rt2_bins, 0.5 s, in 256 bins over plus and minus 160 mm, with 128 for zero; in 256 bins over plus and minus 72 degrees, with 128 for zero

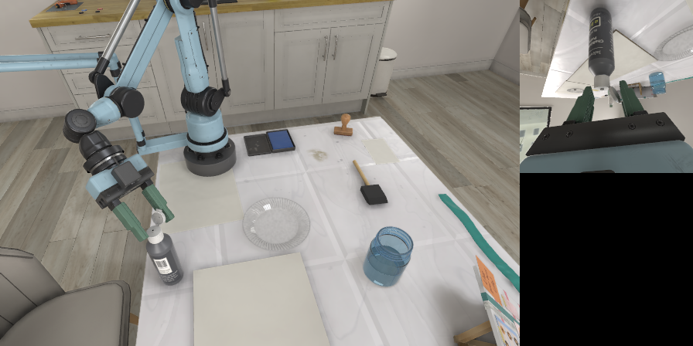R 355 -158 169, 63 37 -68, -59 80 -10, 47. Camera 740 -76 590, -71 23 -67, 32 95 -3

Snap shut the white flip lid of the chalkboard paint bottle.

0 134 121 136 175 160 135 127
